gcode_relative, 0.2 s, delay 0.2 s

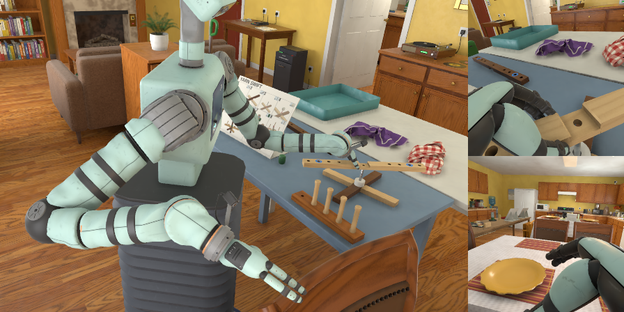R 273 -473 1111, 71 23 -66, 52 -81 28, 81, tips 13 -10 103, 18 89 104, 3 90 105. L 573 384 915, 60 9 -79, 14 -99 -2, 30, tips 13 -15 105, 20 -58 106, 5 -58 105. Base. Camera 220 -968 1606, -8 88 -47, 99 12 5

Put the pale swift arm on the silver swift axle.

T2 G91 G1 X0.0 Y-0.9 Z-4.0 A0.0 B0.0 C0.0 S15.4
